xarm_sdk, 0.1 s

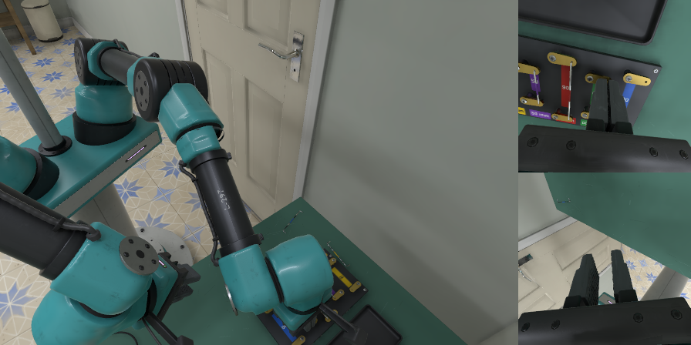R 602 -168 140, 12 68 -72, -15 -71 -69, 19. L 803 -88 42, 14 4 -99, -38 -92 -9, 1. Camera 827 -322 657, -33 62 -71, 87 49 1
right.set_servo_cartesian([601.9, -168.1, 139.7, -136.1, 1.0, -10.7])
right.set_gripper_position(169)
left.set_servo_cartesian([803.2, -87.8, 42.2, -174.5, -6.5, -23.0])
left.set_gripper_position(6)

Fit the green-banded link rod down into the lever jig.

right.set_servo_cartesian([601.9, -168.2, 139.7, -136.1, 1.0, -10.7])
left.set_servo_cartesian([802.8, -90.4, 42.2, -174.5, -6.6, -23.0])
left.set_gripper_position(0)
